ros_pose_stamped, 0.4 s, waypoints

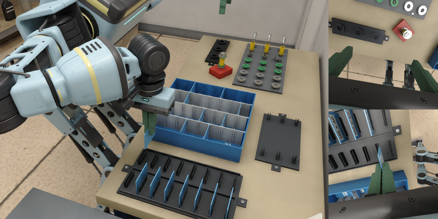R 367 -358 121, -1 0 -100, -100 1 1, 1. L 420 260 244, -1 0 -100, 0 -100 0, 110. Base. Camera 605 -908 631, -27 75 -60, 94 34 0
right_pose: {position: {x: 0.3666, y: -0.3582, z: 0.1206}, orientation: {x: 0.702, y: -0.712, z: -0.004, w: 0.005}}
right_gripper: {position: 0.0007}
left_pose: {position: {x: 0.4195, y: 0.2603, z: 0.2441}, orientation: {x: -1.000, y: -0.001, z: 0.004, w: 0.002}}
left_gripper: {position: 0.1100}
base: {forward: 0.0000, left: 0.0000, turn_left: 0.000}

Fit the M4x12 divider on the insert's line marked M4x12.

right_pose: {position: {x: 0.4059, y: -0.2195, z: 0.1219}, orientation: {x: 0.702, y: -0.712, z: -0.002, w: 0.001}}
right_gripper: {position: 0.0000}
left_pose: {position: {x: 0.4195, y: 0.2604, z: 0.2451}, orientation: {x: -1.000, y: -0.001, z: 0.003, w: 0.001}}
base: {forward: 0.0001, left: 0.0000, turn_left: 0.000}
